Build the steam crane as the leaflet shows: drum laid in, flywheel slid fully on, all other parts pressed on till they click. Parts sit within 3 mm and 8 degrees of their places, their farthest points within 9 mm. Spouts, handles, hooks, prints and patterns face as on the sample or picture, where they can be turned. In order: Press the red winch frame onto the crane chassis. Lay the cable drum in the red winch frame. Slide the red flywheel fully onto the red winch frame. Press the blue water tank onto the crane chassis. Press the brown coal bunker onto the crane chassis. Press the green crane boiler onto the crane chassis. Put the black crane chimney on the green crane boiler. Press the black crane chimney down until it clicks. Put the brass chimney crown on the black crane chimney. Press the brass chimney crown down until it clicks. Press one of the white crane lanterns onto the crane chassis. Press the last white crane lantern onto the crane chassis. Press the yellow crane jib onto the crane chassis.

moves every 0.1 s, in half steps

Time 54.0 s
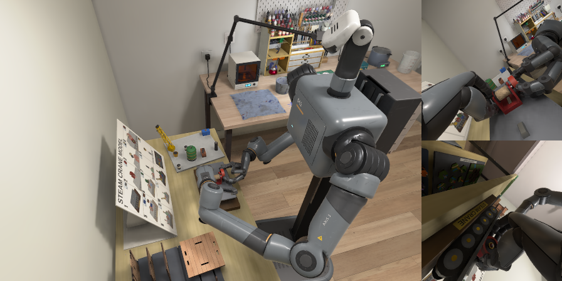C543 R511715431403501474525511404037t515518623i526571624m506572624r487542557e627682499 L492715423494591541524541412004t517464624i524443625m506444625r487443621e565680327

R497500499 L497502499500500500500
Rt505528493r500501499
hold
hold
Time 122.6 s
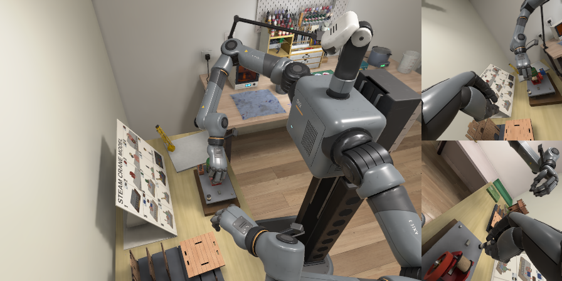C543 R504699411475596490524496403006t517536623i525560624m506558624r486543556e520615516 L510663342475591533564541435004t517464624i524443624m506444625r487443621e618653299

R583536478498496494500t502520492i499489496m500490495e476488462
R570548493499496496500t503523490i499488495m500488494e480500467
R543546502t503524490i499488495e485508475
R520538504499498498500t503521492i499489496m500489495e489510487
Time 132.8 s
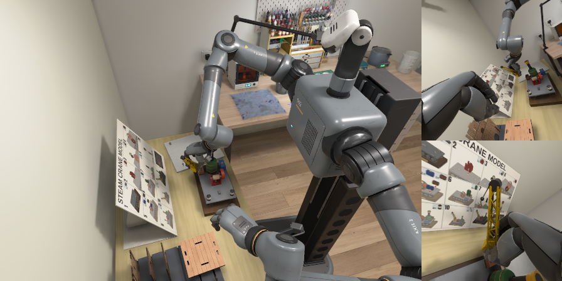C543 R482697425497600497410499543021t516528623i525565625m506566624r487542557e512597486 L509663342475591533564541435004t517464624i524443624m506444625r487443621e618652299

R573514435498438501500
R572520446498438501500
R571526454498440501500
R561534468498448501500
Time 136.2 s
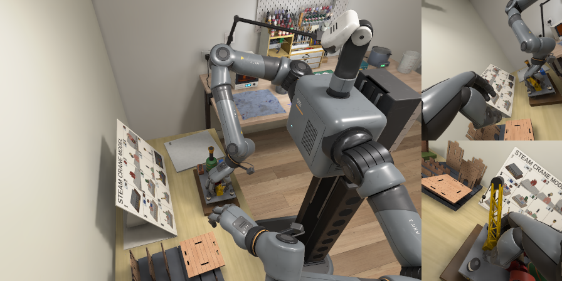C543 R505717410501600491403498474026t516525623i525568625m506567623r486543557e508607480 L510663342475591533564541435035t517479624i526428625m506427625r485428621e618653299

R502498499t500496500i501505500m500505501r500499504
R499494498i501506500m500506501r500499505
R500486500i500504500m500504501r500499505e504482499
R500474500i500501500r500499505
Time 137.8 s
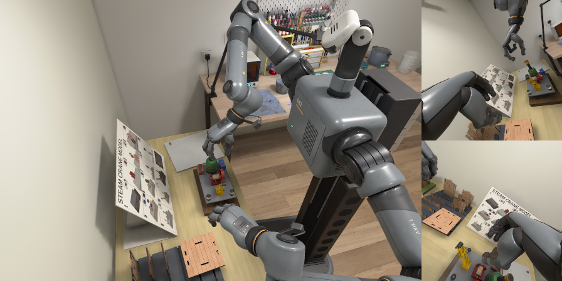C543 R505662410501600491403498474035t516521623i526573625m506573624r487540567e530574501 L510663342475591533564541435036t517479624i526427625m506427625r485427621e618653299

hold
hold
hold
hold
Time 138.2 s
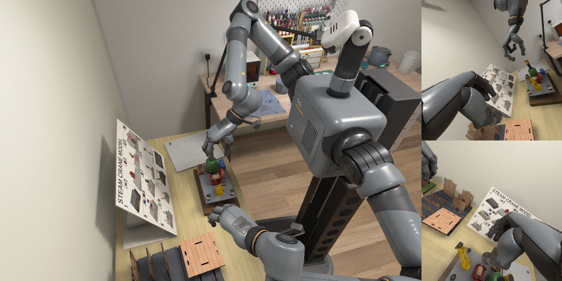C543 R505662410501600491403498474035t516521623i526573625m506573624r487540567e530575500 L509663342475591533564541435036t517479624i526427625m506427625r485427621e618653299

hold
hold
hold
hold
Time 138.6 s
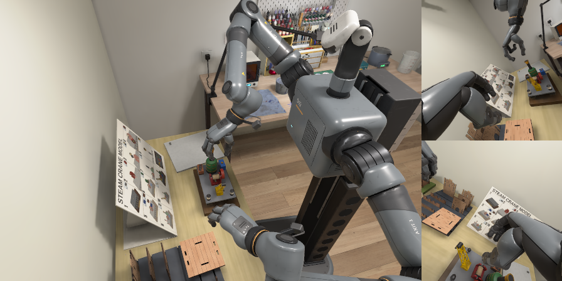C543 R505662410501600491403498474035t516521623i526573625m506573624r487540567e530575500 L509663342475591533564541435036t517479624i526427625m506427625r485427621e618653299

hold
hold
hold
hold
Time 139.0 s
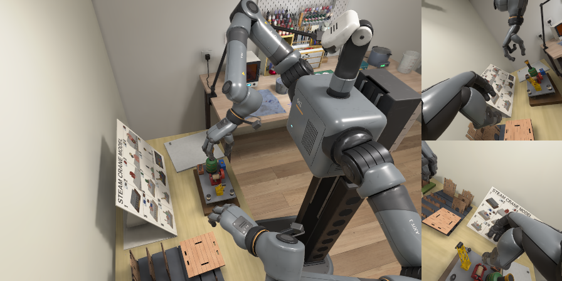C543 R505662410501600491403498474035t516521623i526573625m506573624r487540567e530575500 L510663342475591533564541435036t517479624i526427625m506427625r485427621e618653299

done
